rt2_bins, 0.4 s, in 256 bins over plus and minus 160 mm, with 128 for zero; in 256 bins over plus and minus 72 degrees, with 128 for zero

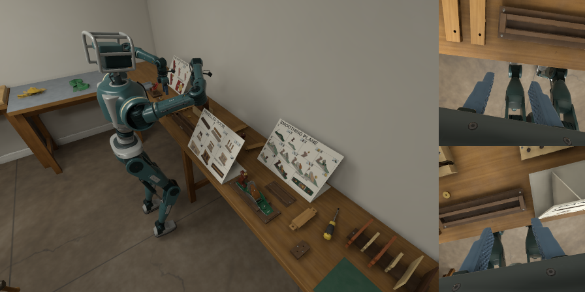R 471 -76 1175, -2 1 -100, 0 -100 -1, 54. L 348 200 1122, 0 1 -100, -10 -100 -1, 50. Base. Camera -137 -1223 1826, 43 63 -65, 83 -56 0

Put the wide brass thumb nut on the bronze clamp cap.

0 128 128 128 128 128 128 129 128 128 128 128 128 128 139 127 177 128
